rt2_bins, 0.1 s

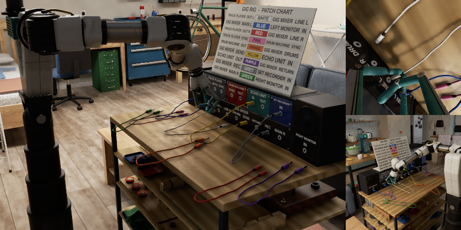R 710 -40 18, 30 0 -95, -38 92 -12, 28, tips 0 -10 175, -38 -22 123, -6 5 173. Base. Camera -212 -1421 569, 45 84 -31, 88 -48 -2

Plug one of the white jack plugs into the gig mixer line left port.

0 129 128 128 129 129 129 220 128 128 128 128 128 128 128 128 128 128 128 128
